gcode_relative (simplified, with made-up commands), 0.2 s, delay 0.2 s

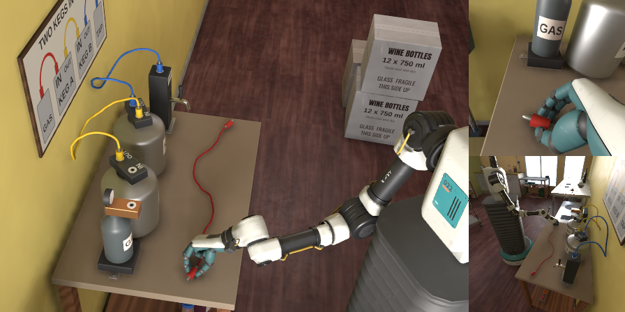R 580 -307 776, 42 20 -89, 62 -77 12, 14, tips 16 32 124, 23 60 125, 6 61 125, -10 40 64, -21 39 58. Base. Camera 940 616 2163, -32 -65 -69, -92 38 7

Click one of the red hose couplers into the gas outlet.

G91 G1 X0.6 Y-0.4 Z11.9 A-2.8 B-0.1 C2.0 S0.0
M100 (thumb) -0.1 -3.8 2.3
M100 (index) 0.2 1.7 1.9
M100 (middle) 0.7 1.8 1.0
M100 (ring) 0.1 -0.1 -2.6
